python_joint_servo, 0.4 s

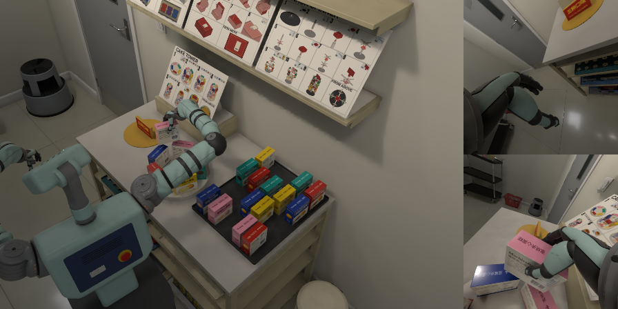R joints 104 118 -103 93 140 -51 18, 470 -528 230, 10 40 -91, 97 -23 0, 41, tips 13 11 105, 17 64 106, 4 65 105. L joints 104 40 -90 68 108 -50 28, 668 36 162, 3 0 -100, -79 61 -2, 60, tips 12 -3 105, 17 -76 105, 4 -75 105. Torso joints 202. Base. Camera -836 104 1417, 57 -44 -69, -61 -79 1
right.servo_j([1.820, 2.063, -1.789, 1.631, 2.449, -0.898, 0.319])
right.gripper.move(0.041)
right.move_thumb(0.013, 0.011, 0.105)
right.move_index(0.017, 0.064, 0.106)
right.move_middle(0.004, 0.065, 0.105)
left.servo_j([1.821, 0.696, -1.568, 1.182, 1.878, -0.881, 0.484])
left.gripper.move(0.060)
left.move_thumb(0.012, -0.003, 0.105)
left.move_index(0.017, -0.076, 0.105)
left.move_middle(0.004, -0.075, 0.105)
torso.move(0.202)
base.move(0.000, 0.000, 0.000)

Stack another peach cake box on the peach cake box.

right.servo_j([1.785, 2.065, -1.818, 1.670, 2.405, -0.804, 0.297])
right.gripper.move(0.025)
right.move_thumb(0.014, 0.024, 0.104)
right.move_index(0.017, 0.056, 0.104)
right.move_middle(0.004, 0.061, 0.104)
left.gripper.move(0.061)
left.move_thumb(0.013, -0.002, 0.105)
